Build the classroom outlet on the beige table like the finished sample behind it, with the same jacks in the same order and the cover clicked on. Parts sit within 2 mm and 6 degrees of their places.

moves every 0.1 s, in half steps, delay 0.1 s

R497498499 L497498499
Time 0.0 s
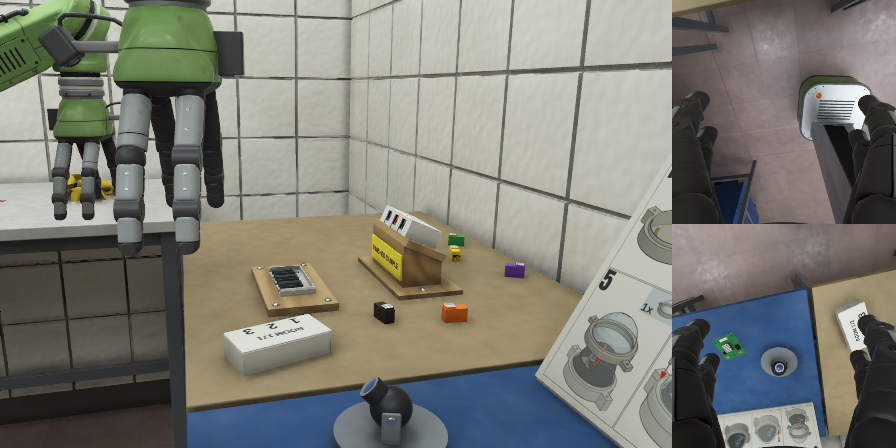C514 R471525355500600500489500599126t518426647i518574647m482574647r482426647e400481328 L408543452500600500510500401126t518574647i518426647m482426647r482574647e347507413

B501502499
B505507498
B511514496
B517521493
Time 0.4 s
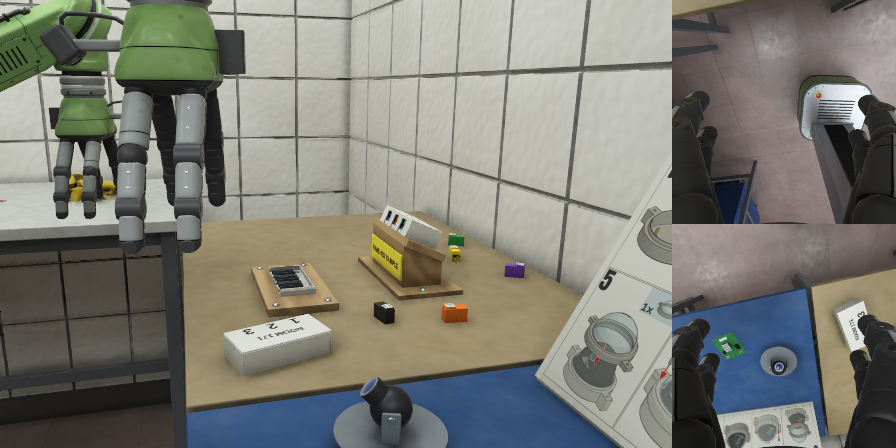C514 R471525356500600500490500599126t518426647i518574647m482574647r482426647e401481329 L409543453500600500510500400126t518574647i518426647m482426647r482574647e347507414

B522527491
B526533489
B530539488
B534544486
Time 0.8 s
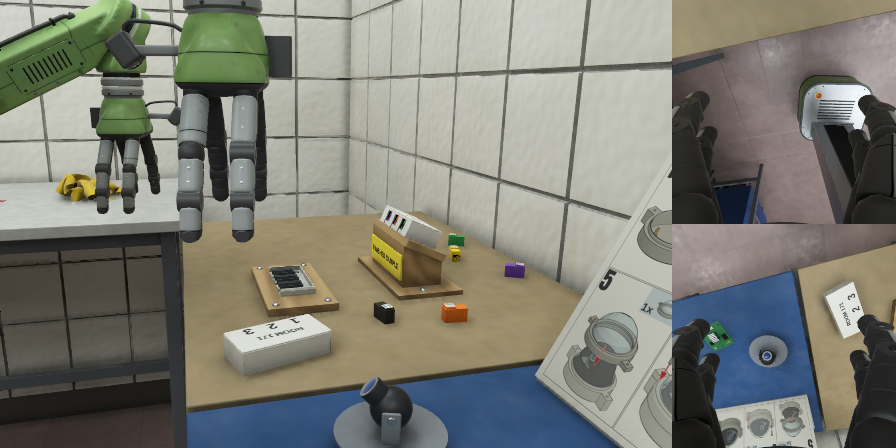C514 R482526367500600500493500600126t518426647i518574647m482574647r482426647e411481343 L423543465500600500507500400126t518574647i518426647m482426647r482574647e360507430

B538548484
B541551483
B543554482
B544555482
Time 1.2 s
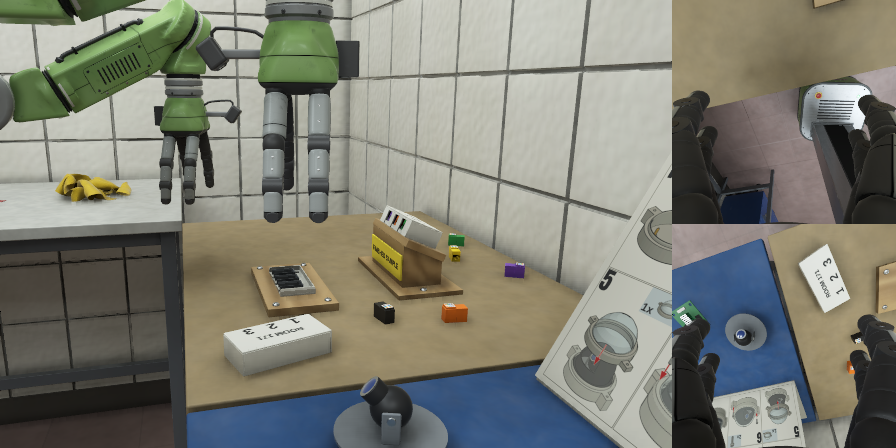C514 R497525382500600500498500600126t518426647i518574647m482574647r482426647e425481361 L443543483500600500502500400126t518574647i518426647m482426647r482574647e379507450

B545556482
B545556482
B544555482
L497498497 B542554482
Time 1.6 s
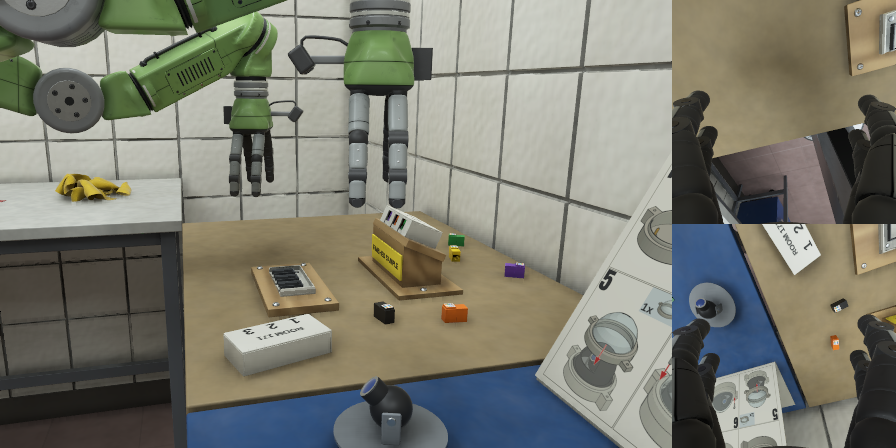C514 R513525396500600500503500600126t518426647i518574647m482574647r482426647e438481376 L464543500500600500497500400126t518574647i518426647m482426647r482574647e395507467

B540551483
B538548484
B535544486
B531539487
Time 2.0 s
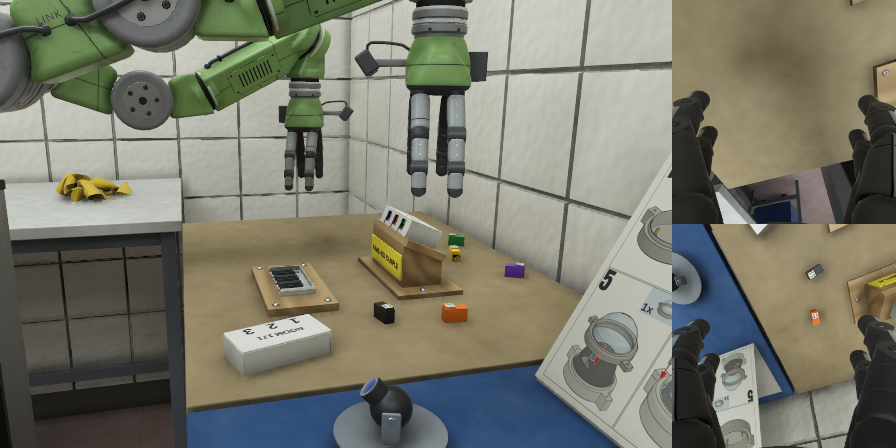C514 R531525411500600500508500600126t518426647i518574647m482574647r482426647e457481397 L488543517500600500492500400126t518574647i518426647m482426647r482574647e420507491

B526533489
B521527491
B516521493
B511514495
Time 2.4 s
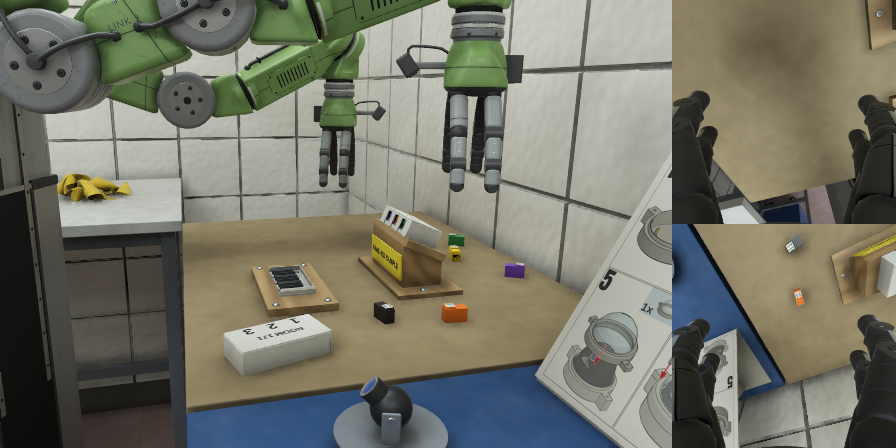C514 R541526418500600500511500599126t518426647i518574647m482574647r482426647e466481406 L501544526500600500489500401126t518574647i518426647m482426647r482574647e432507501

B506507498
hold
hold
hold
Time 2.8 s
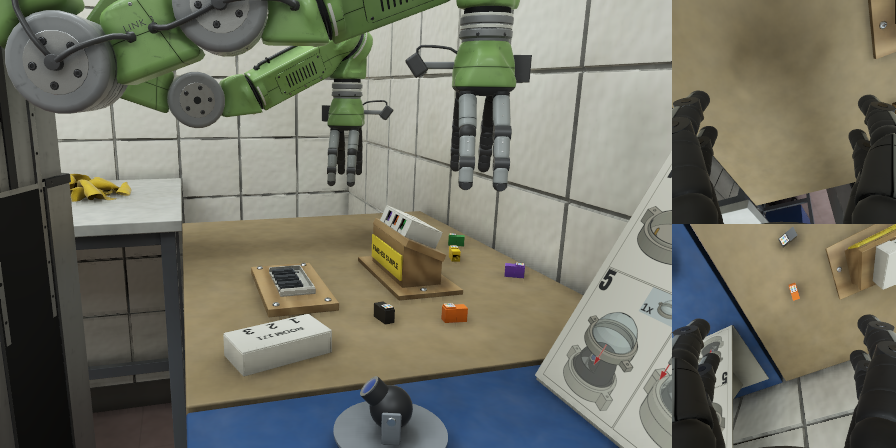C514 R542525419500600500511500599126t518426647i518574647m482574647r482426647e468481408 L503543526500600500488500401126t518574647i518426647m482426647r482574647e434507502

hold
hold
hold
hold
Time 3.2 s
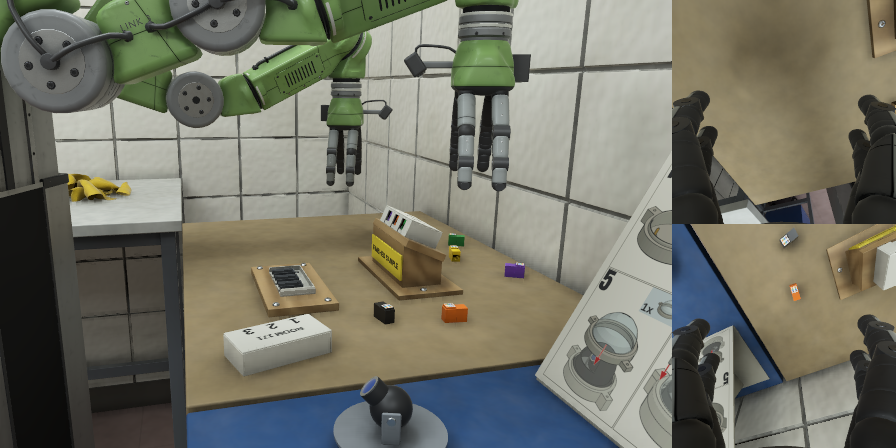C514 R543525419500600500511500599126t518426647i518574647m482574647r482426647e468481408 L503543527500600500488500401126t518574647i518426647m482426647r482574647e434507502

hold
hold
R493500486t500503500i500497500m500497500r500503500 L501508497500506500500t500497500i500504500m500504500r500497500
R487502471t500509500i500491500m500491500r500509500e495518487 L508516497500516500500t500491500i500509500m500509500r500491500e507506502
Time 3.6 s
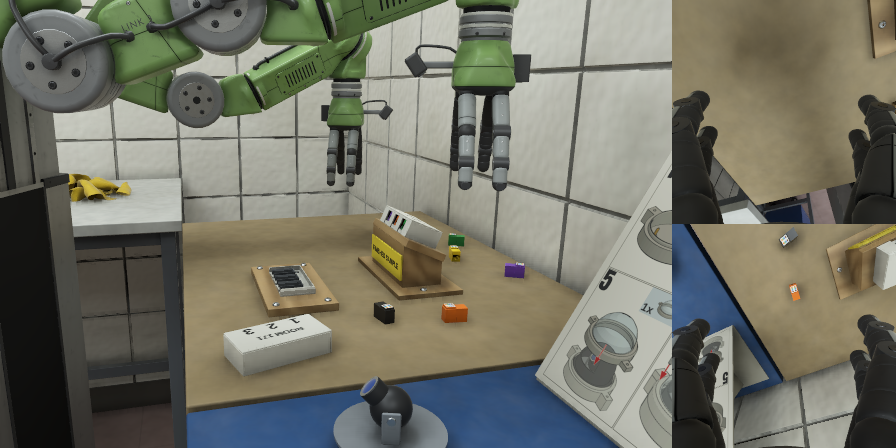C514 R542525418500600500511500599126t518427647i518573647m482573647r482427647e468481407 L503544526500600500487500401126t518573647i518427647m482427647r482573647e434508502

R479504446t500512500i500488500m500488500r500512500 L518518496500536500500t500488500i500512500m500512500r500488500
R472502421t500510500i500489500m500489500r500511500 L528516494500554500500t500490500i500511500m500511500r500489500
R464502398t500507500i500489500m500489500r500510500 L538512493500568500500t500493500i500511500m500511500r500489500
R457504386t500505500i500489500m500489500r500511500 L542512492499578498500t500494500i500511500m500511500r500489500e537510508
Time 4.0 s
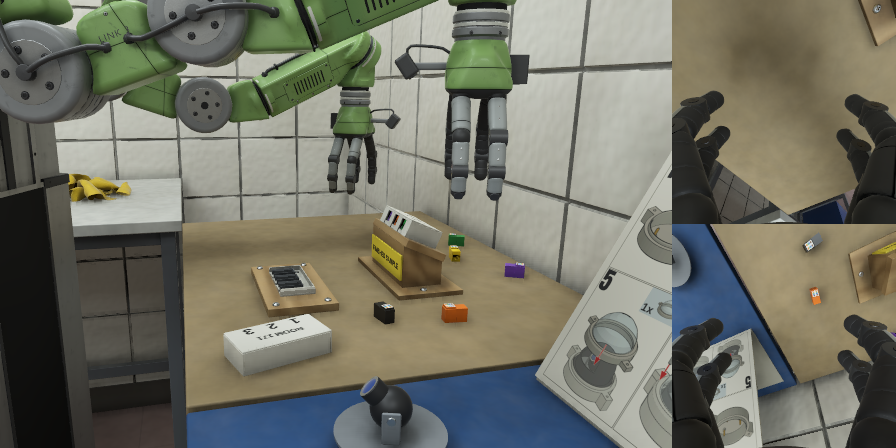C514 R537526403500600500511500599103t518440647i518559647m482559647r482441647e462485400 L509548526499600500453499412102t518560647i518441647m482441647r482559647e440510503

R455504378t500505500i500489500m500489500r500511500 L543510491501582497500t500495500i500511500m500511500r500489500e538502506
R455502378t500506500i500489500m500489500r500511500e471506453 L544508493501584497500t500494500i500511500m500511500r500489500e538494506
R459502385t500507500i500489500m500489500r500511500e476508457 L546508492499584498500t500493500i500511500m500511500r500489500e538488506
R463504394t500508500i500489500m500489500r500511500e483508459 L546508492500582500500t500492500i500511500m500511500r500489500e540490505
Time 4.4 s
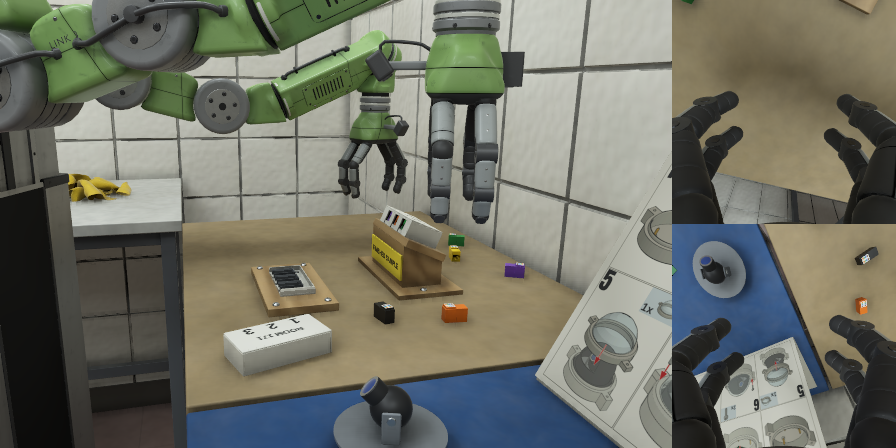C514 R529527380501600500511499599084t518446647i518547647m482547647r482453647e456486393 L518550524500600500414500448084t518554647i518453647m482453647r482547647e445510504

R468504410t500509500i500489500m500489500r500511500e488510466 L545508495502582499500t500491500i500512500m500512500r500488500e524494502
R473504429t500509500i500489500m500489500r500511500 L545510495499584498500t500491500i500512500m500512500r500488500
R481502454t500509500i500495500m500495500r500505500 L545508495499584498500t500491500i500512500m500512500r500488500
R489504474t500509500i500495500m500495500r500505500 L545508495499584498500t500491500i500512500m500512500r500488500
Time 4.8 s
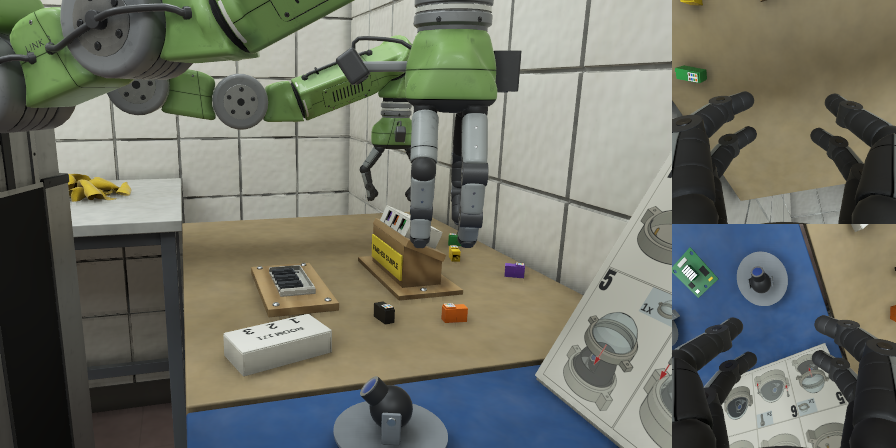C514 R523528362500600500511500599059t518459647i518533647m482533647r482466647e452488385 L529553523499600500401499514056t518541647i518469647m482469647r482532647e456508506

R494502489t500507499i500499499m500499499r500501499 L545508495499584498500t500488500i500506500m500506500r500494500
Rt500510498i500481496m500481496r500519496 L545508495500582500500t500488500i500505500m500505500r500495500
Rt500502500i500499500m500499500r500502500 L544508493502582499500i500502500m500502500r500498500
Rt500504499i500496499m500496499r500505499 L544510493499584498500t500490497i500517495m500517495r500483495
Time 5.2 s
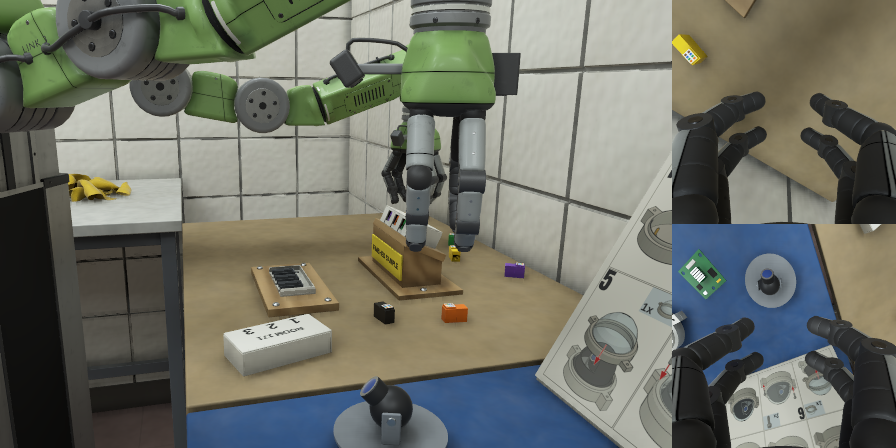C514 R522529361500600500511500599040t518468646i518524645m482524645r482476645e452488384 L538554522499600500422499563036t518529647i518476647m482476647r482524647e463509506

R496500499t500501500i500508501m500508501r500493501 L544512493499584498500t500497500i500501500m500501500r500499500
Rt500501501 L544512493499582498500t500493499i500507498m500507498r500493498
Rt500500501i500504501m500504501r500495501 L542512494499580498500t500500501i500493502m500493502r500507502
R498498501 L540516494499576498500
